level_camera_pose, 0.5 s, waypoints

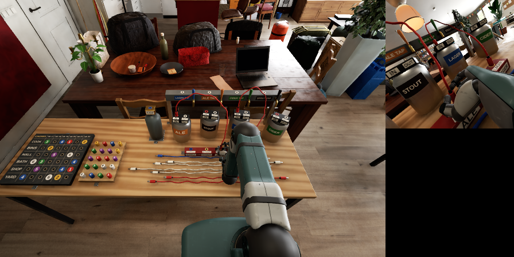R 168 883 624, -55 28 79, 81 -4 58, 8, tips 18 30 105, 18 63 108, 7 44 64. Base. Camera 949, 0 76 65, 100 0 0
R542721406445528579581496558008t500500500i500500500m500500500 B500500500

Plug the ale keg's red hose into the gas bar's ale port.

R542719406446537575581501558010t499499501i499502500m500499509
